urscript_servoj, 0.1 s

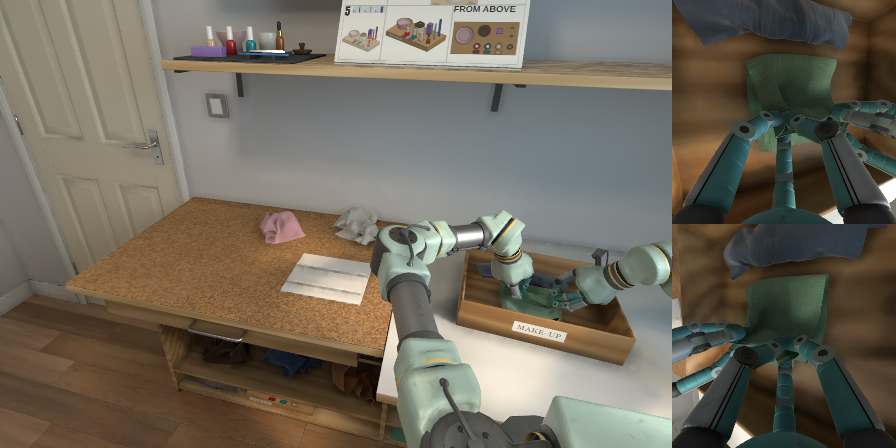R joints 77 29 -66 87 -128 81 -24, 645 -57 61, 39 48 -79, -44 -65 -61, 0, tips 0 -4 148, 7 4 149, -9 7 149. L joints 98 23 -99 79 -104 65 -26, 654 30 62, 34 -38 -86, 33 -81 49, 2, tips 0 9 148, 7 -5 149, -8 -5 149. Torso joints 217. Base. Camera -209 296 666, 85 22 -47, 25 -97 1
servoj([1.3369, 0.5062, -1.1479, 1.5239, -2.2387, 1.4154, -0.4184]) # right
rq_move(255) # right
set_thumb([0.000, -0.004, 0.148]) # right
set_index([0.007, 0.004, 0.149]) # right
set_middle([-0.009, 0.007, 0.149]) # right
servoj([1.7086, 0.3988, -1.7248, 1.3770, -1.8111, 1.1313, -0.4585]) # left
rq_move(251) # left
set_thumb([0.000, 0.009, 0.148]) # left
set_index([0.007, -0.005, 0.149]) # left
set_middle([-0.008, -0.005, 0.149]) # left
set_torso([0.217])
set_base([0.000, 0.000, 0.0000])

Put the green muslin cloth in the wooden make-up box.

servoj([1.3243, 0.5148, -1.1490, 1.5378, -2.2158, 1.4304, -0.4190]) # right
rq_move(241) # right
set_thumb([0.000, 0.011, 0.140]) # right
set_index([-0.012, -0.006, 0.137]) # right
set_middle([0.010, -0.006, 0.137]) # right
servoj([1.7007, 0.4025, -1.7263, 1.3827, -1.7826, 1.1589, -0.4801]) # left
rq_move(244) # left
set_thumb([0.000, -0.008, 0.140]) # left
set_index([-0.011, 0.007, 0.137]) # left
set_middle([0.010, 0.006, 0.137]) # left
